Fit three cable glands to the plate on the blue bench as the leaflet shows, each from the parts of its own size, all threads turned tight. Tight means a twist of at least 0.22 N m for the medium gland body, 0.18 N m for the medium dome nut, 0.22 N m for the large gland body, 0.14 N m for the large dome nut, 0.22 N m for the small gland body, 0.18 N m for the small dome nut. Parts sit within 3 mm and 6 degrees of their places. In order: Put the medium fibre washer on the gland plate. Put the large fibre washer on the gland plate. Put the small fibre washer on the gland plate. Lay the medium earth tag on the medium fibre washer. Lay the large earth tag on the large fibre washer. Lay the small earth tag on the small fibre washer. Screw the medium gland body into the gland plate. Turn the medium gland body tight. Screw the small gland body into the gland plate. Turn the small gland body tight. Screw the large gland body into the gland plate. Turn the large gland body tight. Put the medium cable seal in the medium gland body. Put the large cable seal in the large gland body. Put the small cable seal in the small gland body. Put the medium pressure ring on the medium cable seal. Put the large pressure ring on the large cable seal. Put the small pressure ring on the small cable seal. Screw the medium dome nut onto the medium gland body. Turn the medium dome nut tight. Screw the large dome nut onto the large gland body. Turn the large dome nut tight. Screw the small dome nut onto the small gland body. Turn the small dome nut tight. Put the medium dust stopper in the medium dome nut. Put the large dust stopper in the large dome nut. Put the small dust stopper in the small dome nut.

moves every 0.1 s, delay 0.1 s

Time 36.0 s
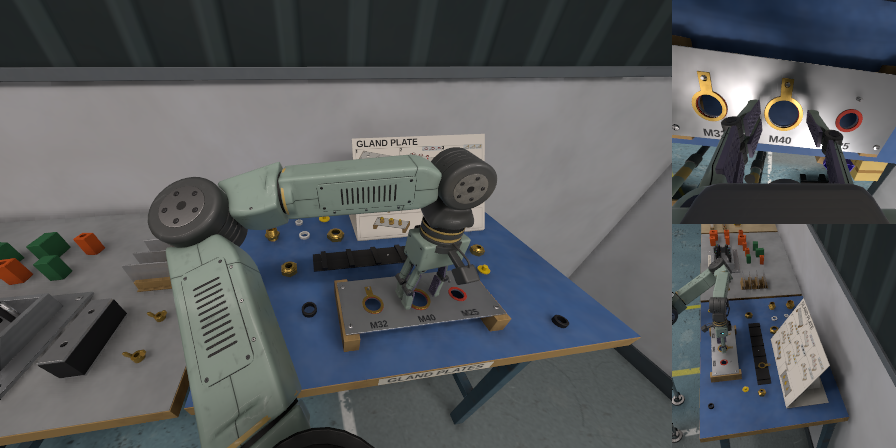C536 R541593323500600500597500525057e453545315

R514493533500502500500
R517499540500503500500
R519503545501503500500
R520506546501503500500
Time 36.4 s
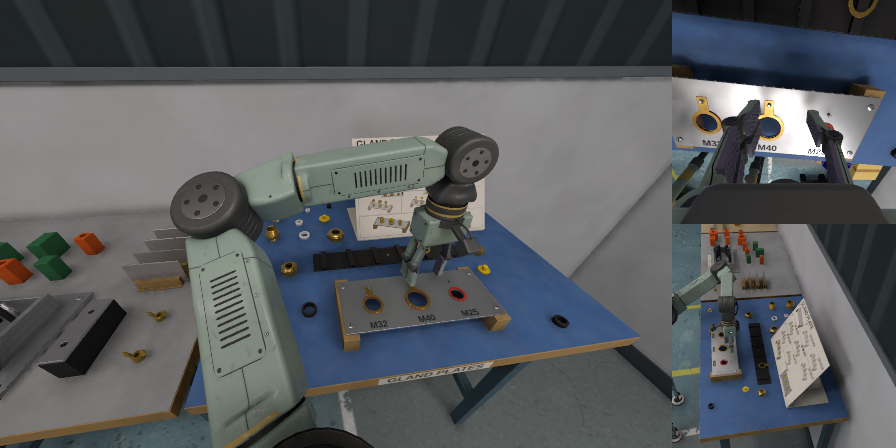C536 R548590339500600499598500521057e461546321

R520507546501503500500
R519507545501503499500
R519509544501504499500
R519513544501504500500
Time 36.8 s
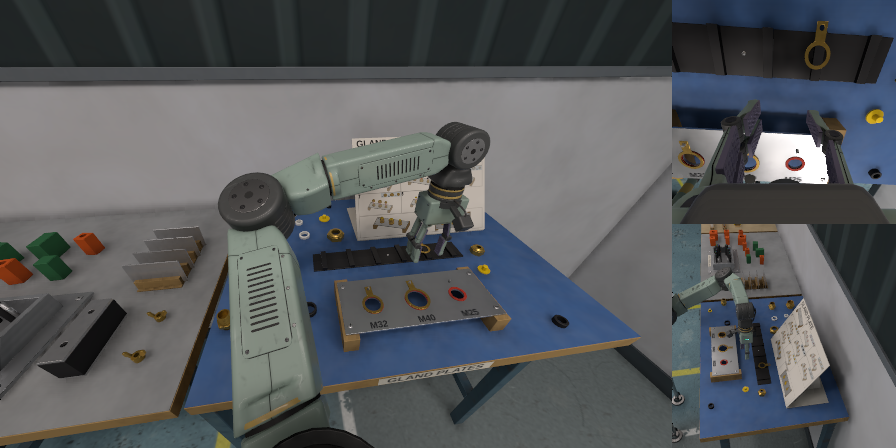C536 R555593355500600499598500518057e473550327

R517517538
R512520527501501500500
R506517515
R503510507501501499500
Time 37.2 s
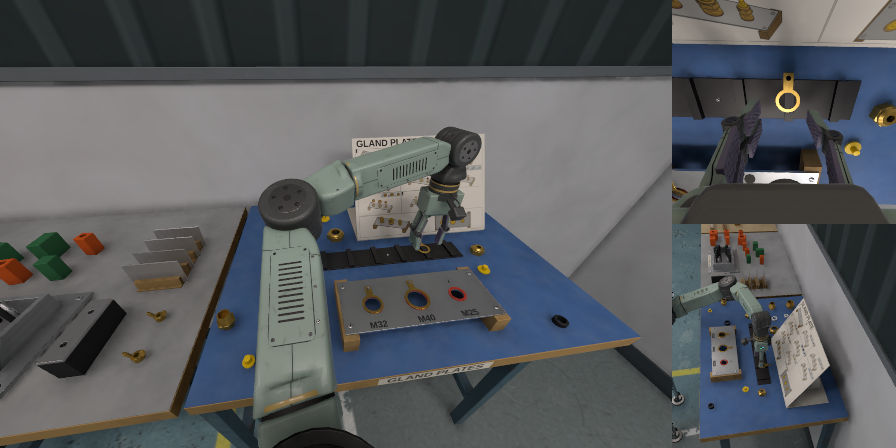C536 R561600369499600499599501514057e482555330

hold
R500500500501500500500
hold
R499502500501500500493
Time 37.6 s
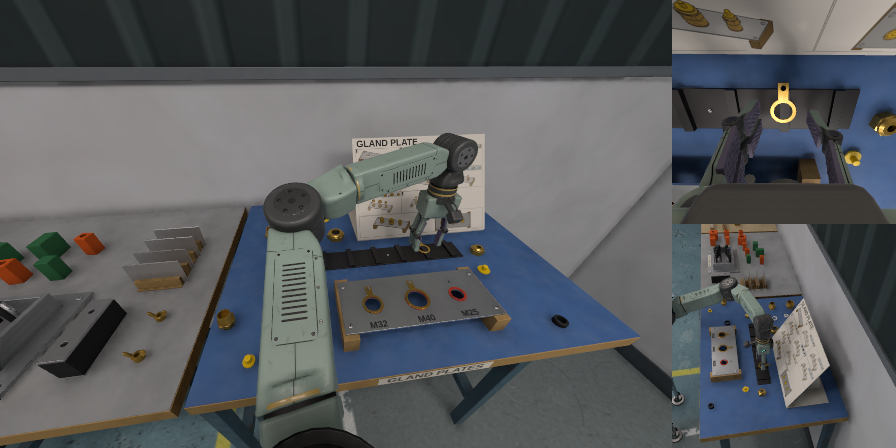C536 R561601370500600500599500514057e482555330

R499506499
R499508499
R500508500
R500506501
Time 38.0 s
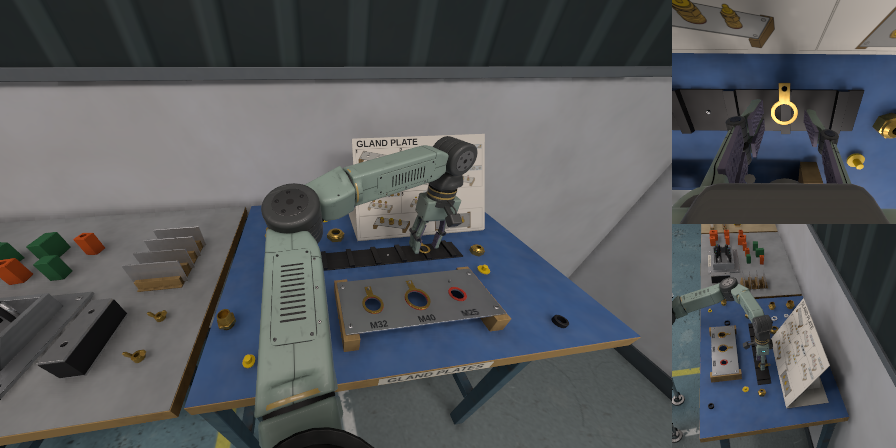C536 R561603370500600501599500514050e481556331

hold
hold
hold
R500500499500500500481
hold
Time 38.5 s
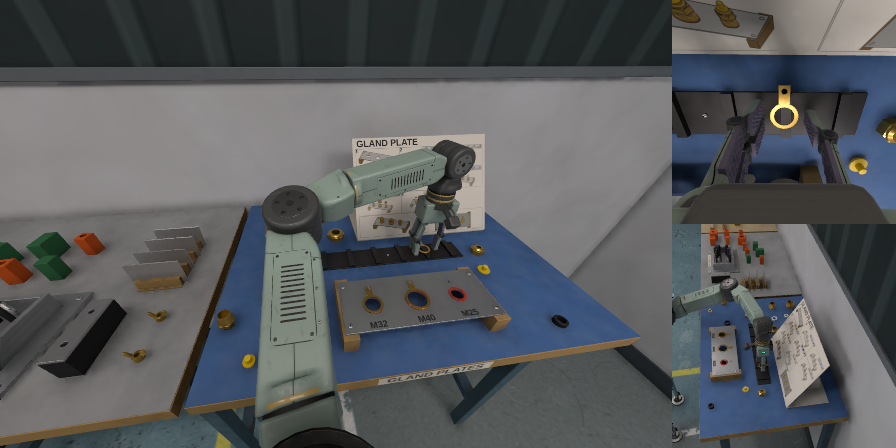C536 R561605370500600501599500514050e481557331

hold
hold
hold
hold
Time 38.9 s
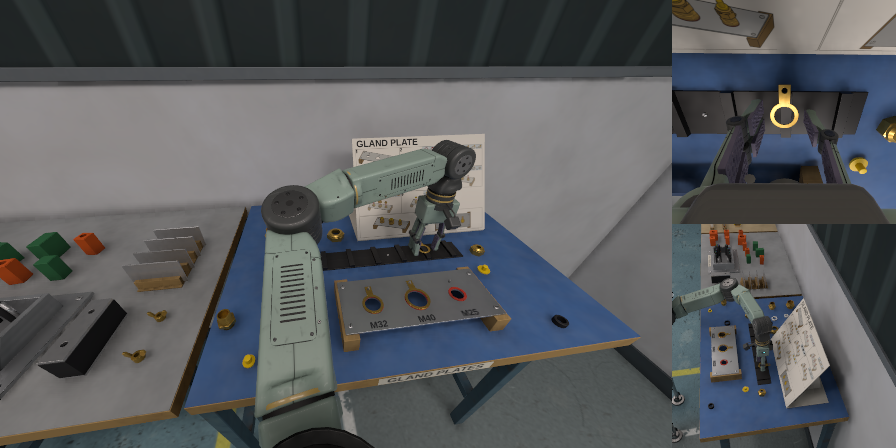C536 R561605370500600501599500514043e480557331

hold
hold
hold
hold
R500495500500500500495
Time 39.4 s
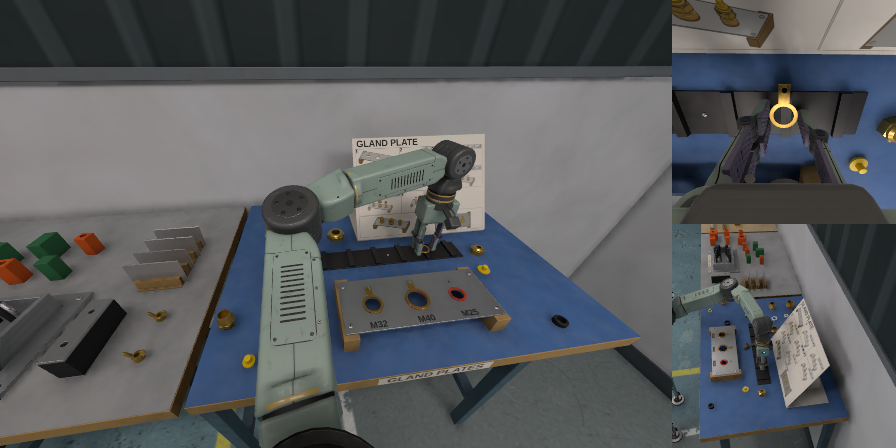C536 R561605370500600501599500514034e480557331

R500487500
R501478494
R501474483
R501475469
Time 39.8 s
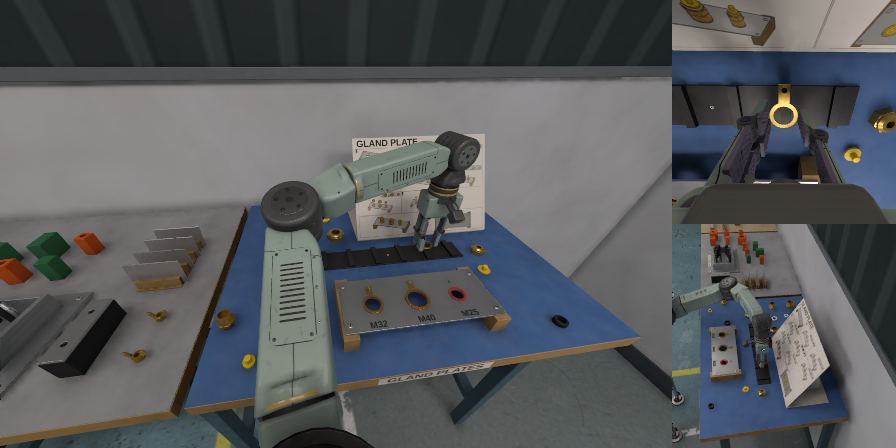C536 R561597366500600501599500514034e480553329

R502483457
R503489450
R502494449e490488493
R503496448e492488493
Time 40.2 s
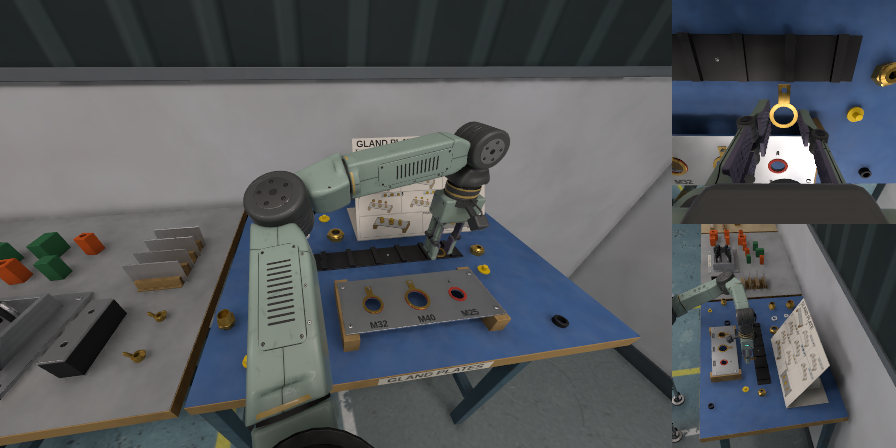C536 R562591347500600502599500514034e476548326

R503498447
R503501452
R502506461
R501508475
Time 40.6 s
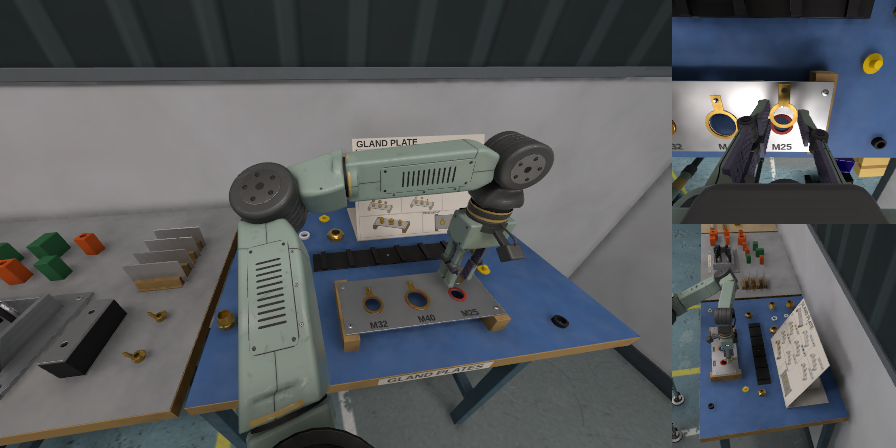C536 R563592328500600501599500514034e474544324

hold
R500501498
R500500500499500500500
hold
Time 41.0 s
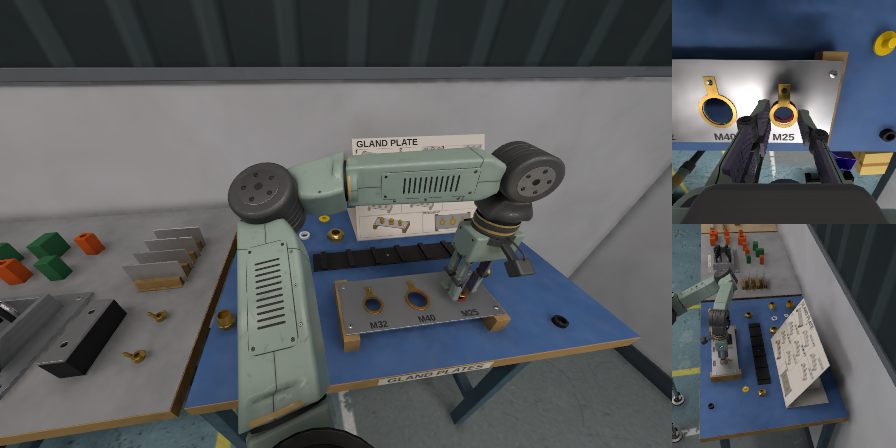C536 R563593325500600500599500514034e474545324

R500502500500499500500
R500505499500497500500e500506503
R500506499499497500500e500511505
R500506500e501514506
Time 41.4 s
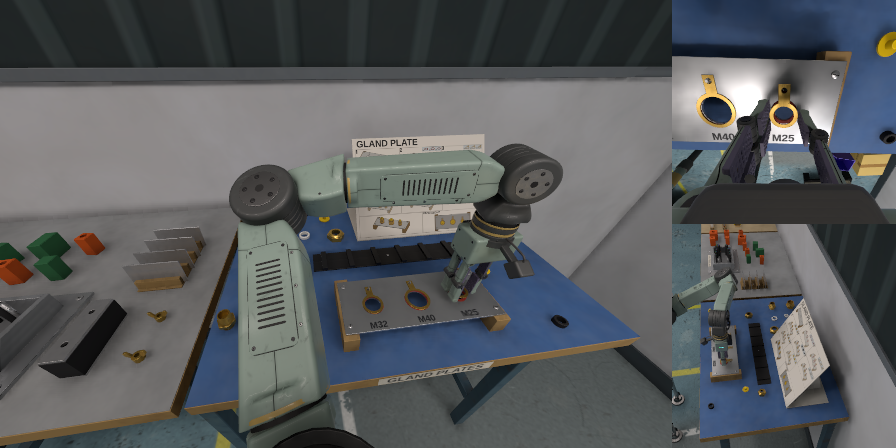C536 R563595325500600500599500517034e474547325

R500504501500499500500e501511505
R500502500
hold
hold
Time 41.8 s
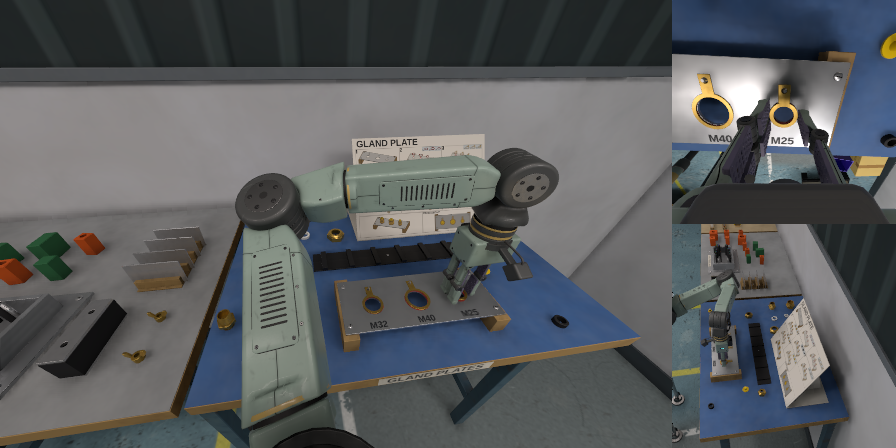C536 R563596325500600500598500517034e474550327

hold
R500500500500500500511
hold
hold
hold
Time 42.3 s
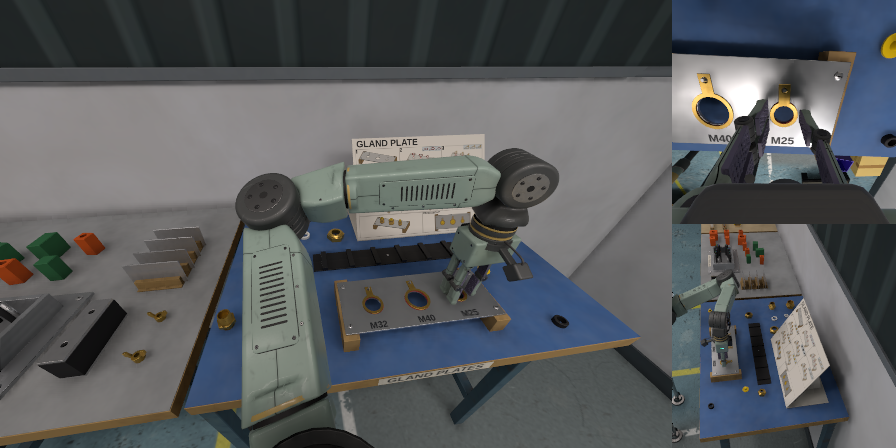C536 R563596325500600500598500517045e474550327

R500496500
R500488500
R492486505500497500500
R476490512500492500500
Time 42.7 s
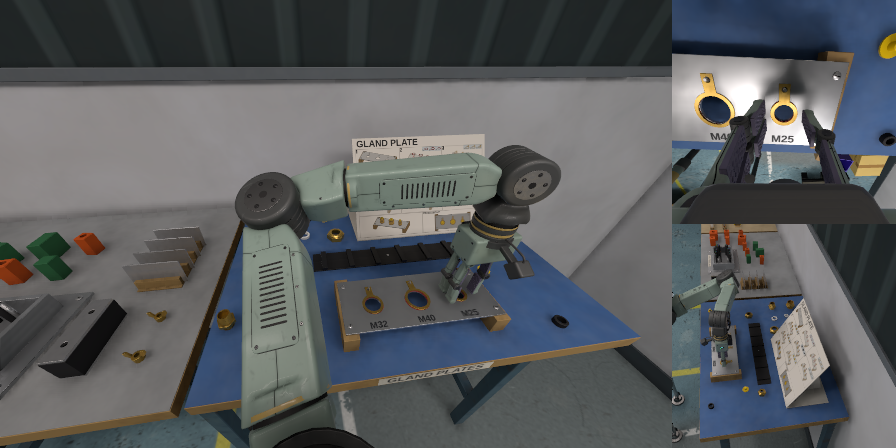C536 R563593325500600500598500518045e474548326

R462495520500488500500
R455498524500485500500
R453499525500483500500
R453500525500482500500
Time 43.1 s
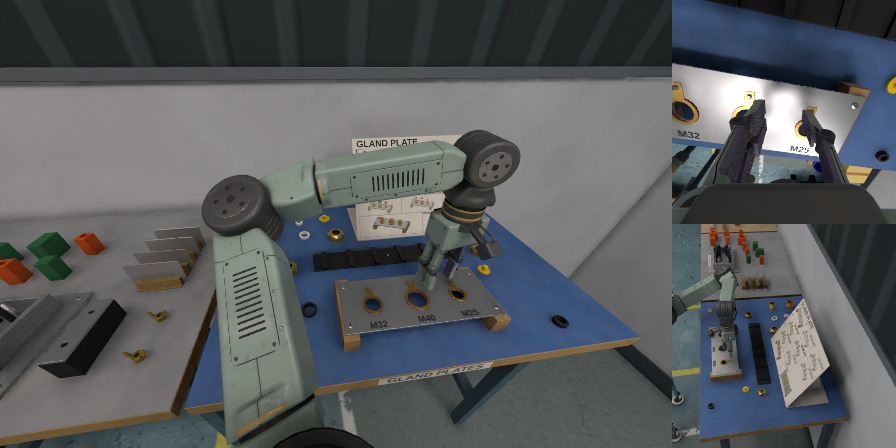C536 R548591333500600500594500535045e458549320

R451500526500481500500
R451501526500482501500
R452500525500482501500
R453500525500483501500
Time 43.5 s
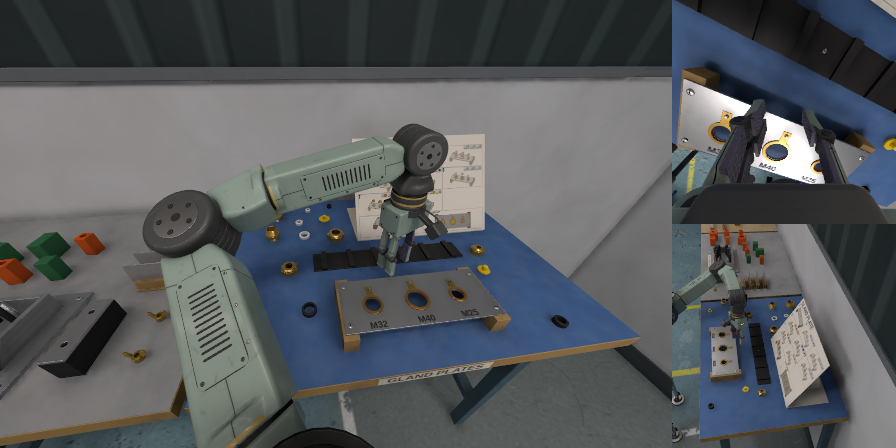C536 R528591344501600500581500558045e444552312

R451500526500482500500
R453501525500483500500
R452500525500482501500
R453500525500482501500
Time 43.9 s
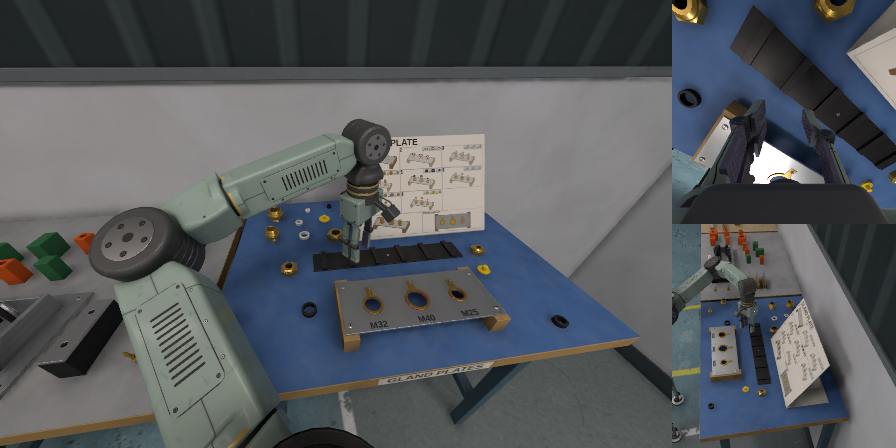C536 R507591354501600499564500577045e434553304

R452500525501482501500
R453500525501483500500
R452500526501482500500
R452500525500482501500
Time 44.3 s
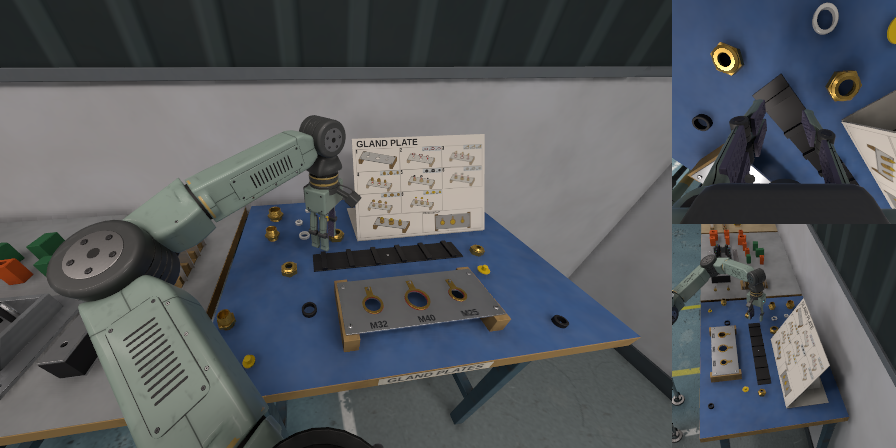C536 R488591365501600500542500591045e429554299

R452501526500482501500
R453500525500483501500
R453501525500483501500
R452502526501482501500
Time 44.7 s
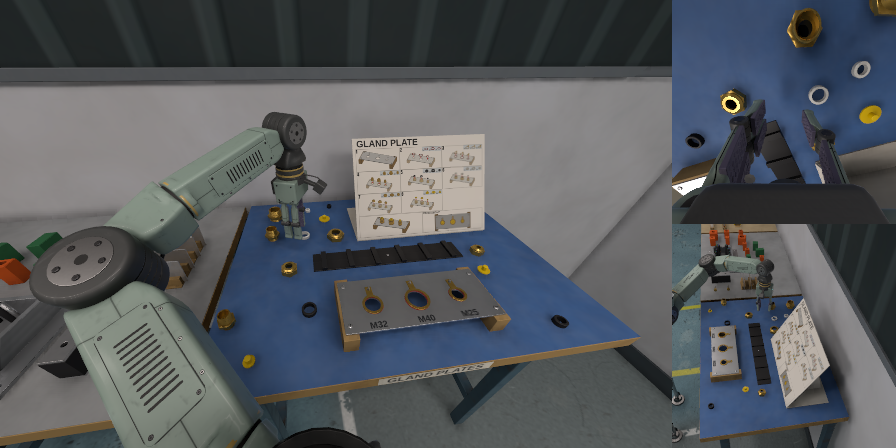C536 R465591377501600499514501599045e429555298

R458505523501485500500
R466509518501489500500
R479510512501494501500
R491506506
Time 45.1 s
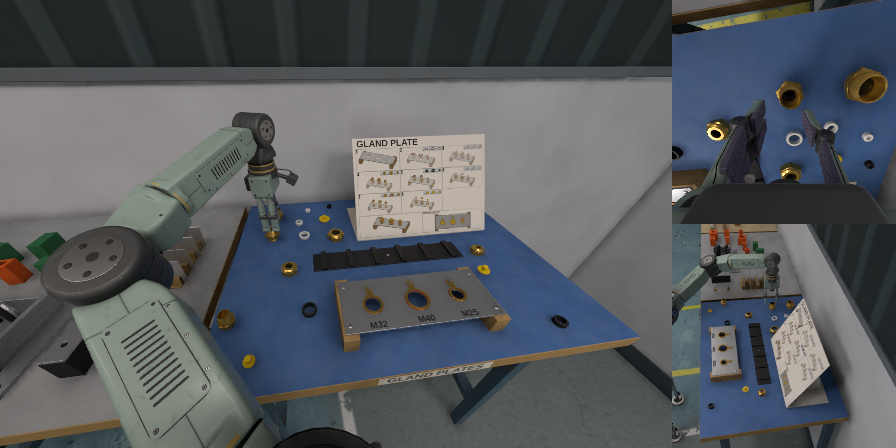C536 R451594384501600500498500600045e429556300

hold
hold
R501500500500500500500
R501504500
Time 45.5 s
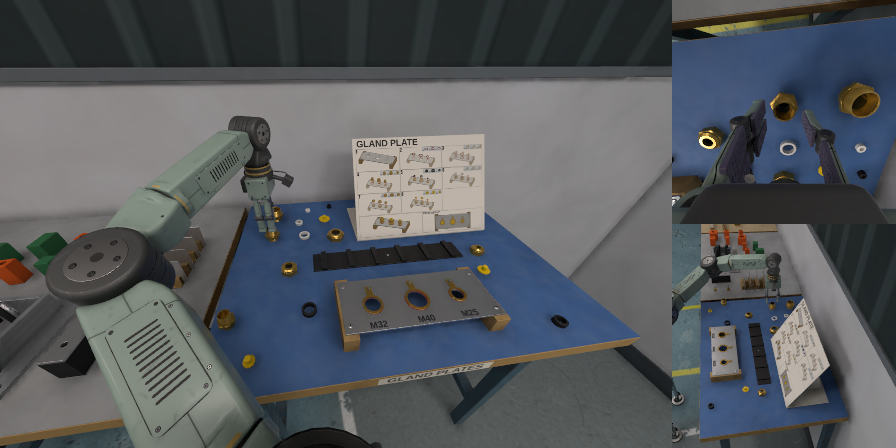C536 R450594385500600500497500600045e429556300

R501511500
R501516501
R500516501
R500511500
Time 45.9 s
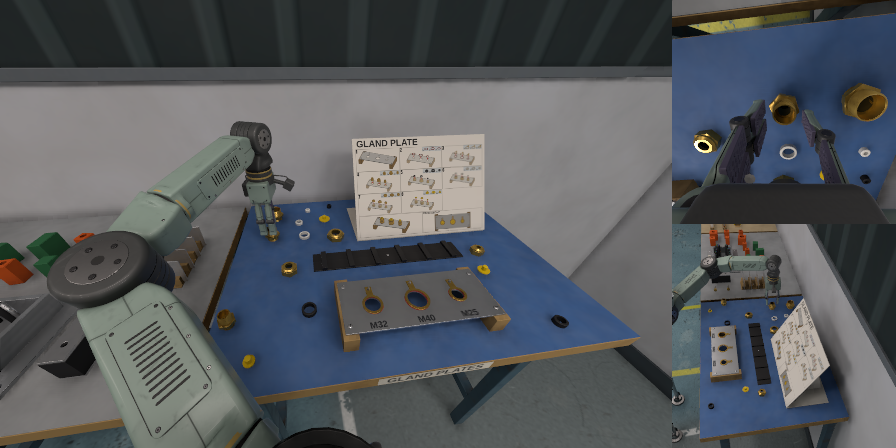C536 R450599385500600500497500600045e428559300

hold
hold
hold
R500500500500500500478
hold
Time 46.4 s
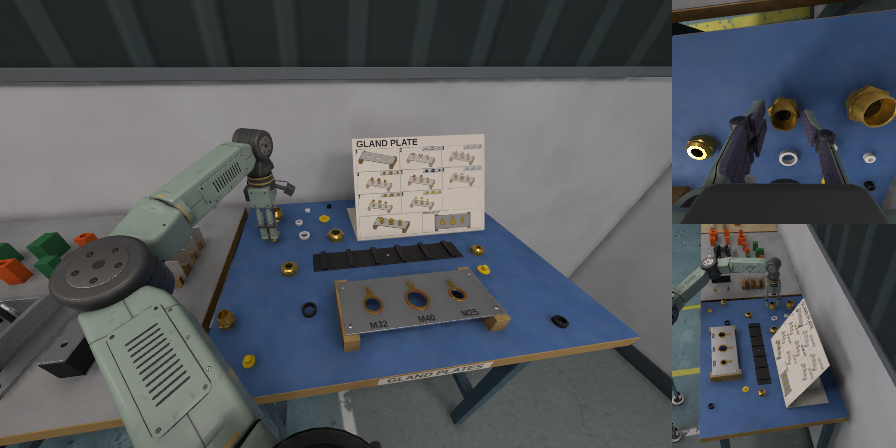C536 R450601385500600500497500600045e428560299

hold
hold
hold
hold
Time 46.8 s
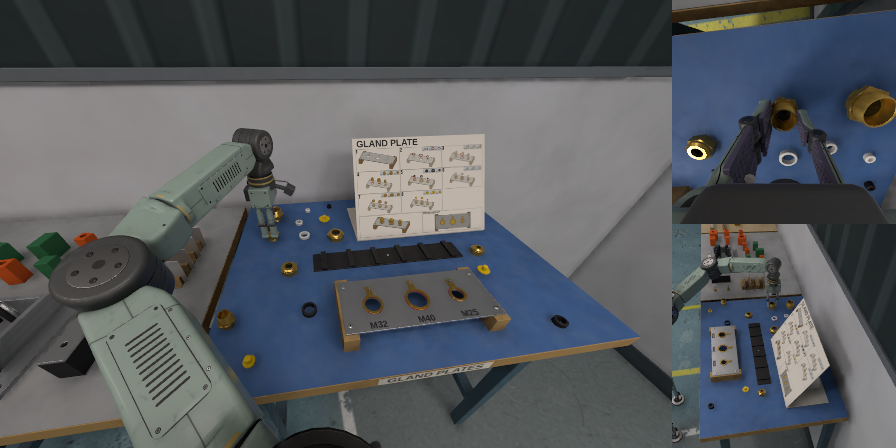C536 R450601385500600500497500600030e428560299

hold
hold
R500495500500500500490
R500487500
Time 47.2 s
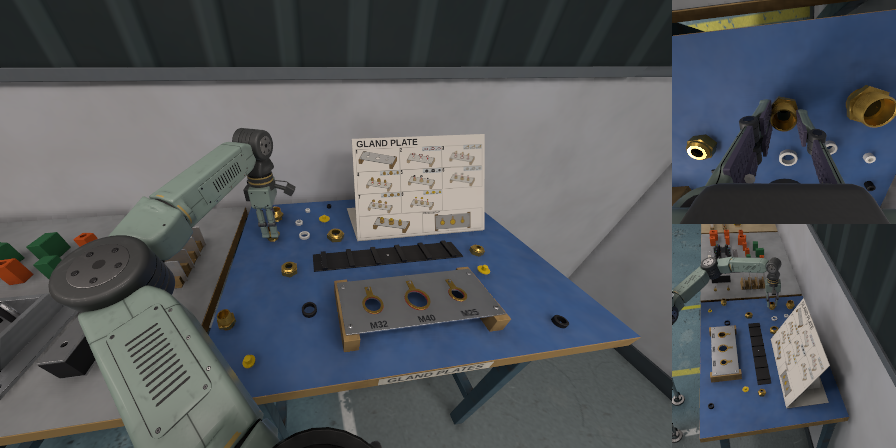C536 R450601385500600500497500600030e428559299

R504476496500492500500
R511466489500478500500
R520467480500465500500
R531475470500455500500
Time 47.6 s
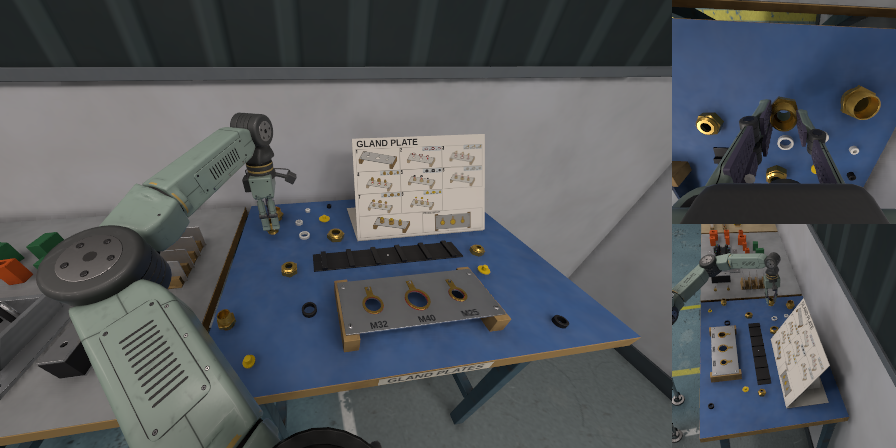C536 R454589381500600500470500595030e429552297

R538487463500451500500
R540494461499450500500e496477476
R541497460499449499500e499474476
R539498461499452499500e500479480
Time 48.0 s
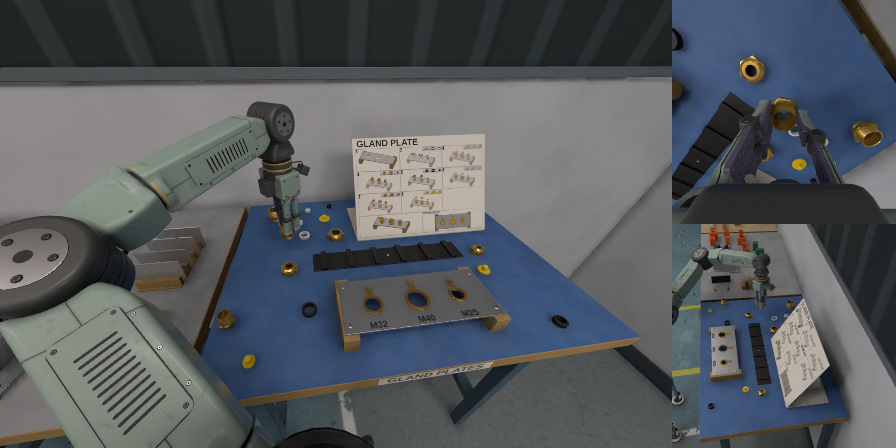C536 R471585365499600501414499552030e427542288

R539498462499453499500e499488486
R540498462499452499500e498497493
R539498462499452499500e498500496
R539498462500452499500e501497497
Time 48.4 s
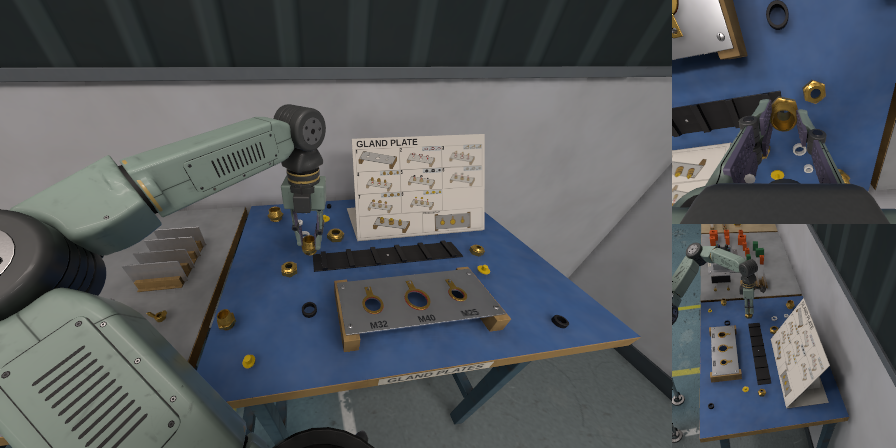C536 R487585349500600500401500485030e427539283

R539498462500452500500e502497500
R539498462499452500500e504498505
R540498462499452499500e506496507
R540499461499452499500e508495509
